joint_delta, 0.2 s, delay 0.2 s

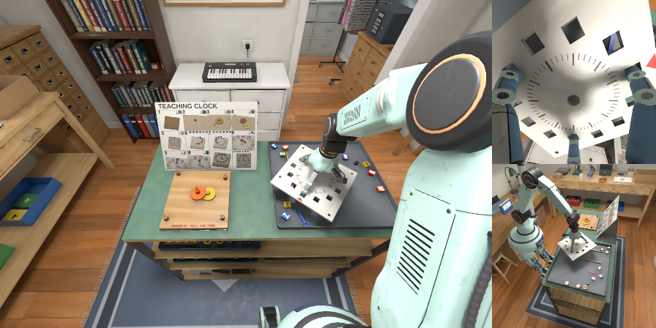R joints 6 24 110 2 37 -89, 471 -47 118, 6 0 -100, 14 99 1, 142, tips 0 -87 144, 75 43 144, -75 43 144. Torso joints 304. Base. Head 0 50. Camera 47 210 702, 64 0 -77, 0 -100 0

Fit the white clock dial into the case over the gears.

R404497505477503860500t500514505i480489507m521488507 E500500
